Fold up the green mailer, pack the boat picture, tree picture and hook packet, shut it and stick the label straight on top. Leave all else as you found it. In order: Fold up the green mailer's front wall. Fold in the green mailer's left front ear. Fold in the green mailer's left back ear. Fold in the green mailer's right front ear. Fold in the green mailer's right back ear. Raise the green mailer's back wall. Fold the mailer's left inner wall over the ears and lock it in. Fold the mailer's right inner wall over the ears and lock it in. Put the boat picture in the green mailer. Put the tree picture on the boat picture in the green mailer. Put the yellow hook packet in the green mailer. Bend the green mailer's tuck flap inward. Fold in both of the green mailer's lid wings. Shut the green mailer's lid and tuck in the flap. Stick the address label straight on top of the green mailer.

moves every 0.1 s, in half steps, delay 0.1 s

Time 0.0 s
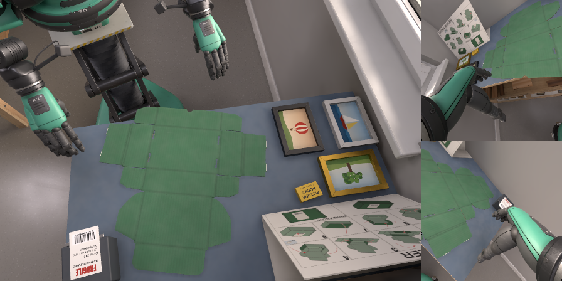C566 R410655326501600500546500411096t515488623i521606624m504606625r487607622l472604602e319639343 L496663389501600500454501589096t515512623i521394624m504394625r487393622l472396602e487679467

hold
R502506500496496498500 L492502481496508500500e508494505
R506518499491490493500 L483506450488518497500e515486508
R508528497487484491500 L473510427484528496500e510492497
R510530497485482490500 L470512419482530496500
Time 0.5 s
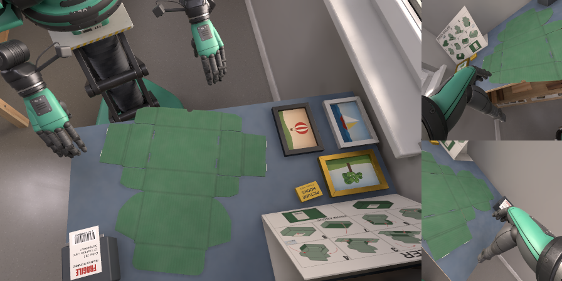C566 R411657326503600496550495414096t515488623i521606624m504606625r487607622l472604602e317639344 L494664383502600495461505592096t515512623i521394624m504394625r487393622l472396602e489678468

R508530497485482488500 L470512417480530498500
R508532499485484488500 L472512417480530498500
R508530499485484488500 L470514419480532498500
R510530499485482488500 L470512419480532496500
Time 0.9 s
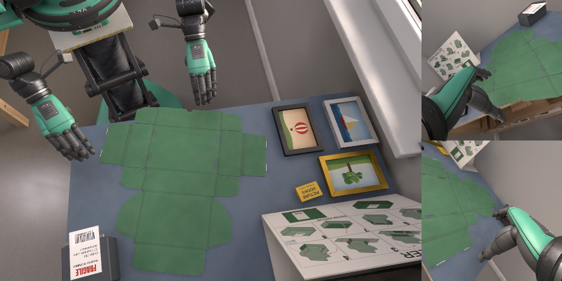C566 R413663325511598487559483421096t515488623i521606624m504606625r487607622l472604602e310642348 L488666366501599484481516597096t515512623i521394624m504394625r487393622l472396602e488678463

R511530495487482489500 L470512419480530496500
R511532495487484489500 L472512419480530496500
R508524497489488491500 L478510437484524498500
L489506469490512499500
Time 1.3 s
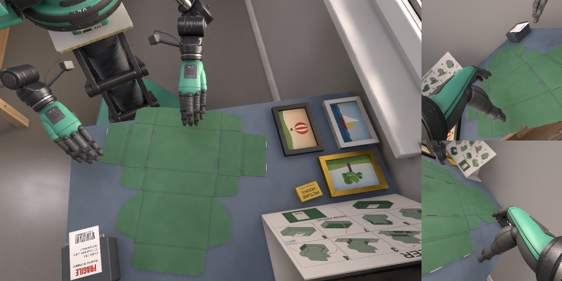C566 R416669323521596479566471431096t515488623i521606624m504606625r487607622l472604602e305643352 L482669350499596472503528596096t515512623i521394624m504394625r487393622l472396602e487679456

L497500492
R500498502500500500500
hold
hold
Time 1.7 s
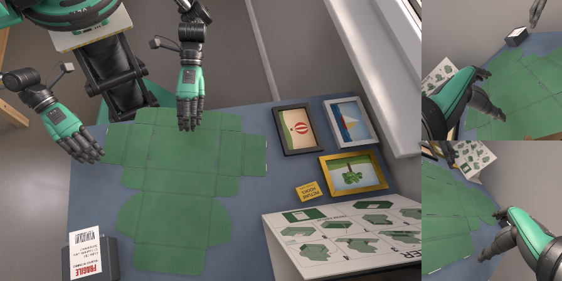C566 R416670323522595478567469433096t515488623i521606624m504606625r487607622l472604602e304643353 L481669348498595469505531595096t515512623i521394624m504394625r487393622l472396602e486680454

B500506496
B499515491
B499526484
B499534478
B499544472
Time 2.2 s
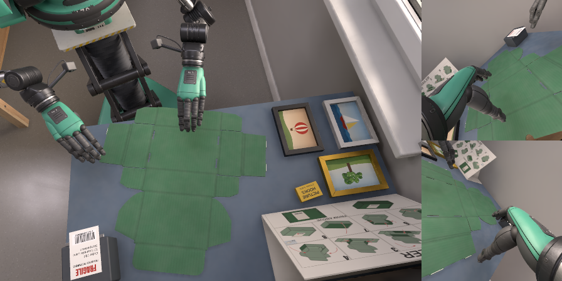C566 R416670324522595478566469431096t515488623i521606624m504606625r487607622l472604602e306643357 L482669347498595470507530595096t515512623i521394624m504394625r487393622l472396602e491680455

B498551468
B499557464
B499561462
B499564460
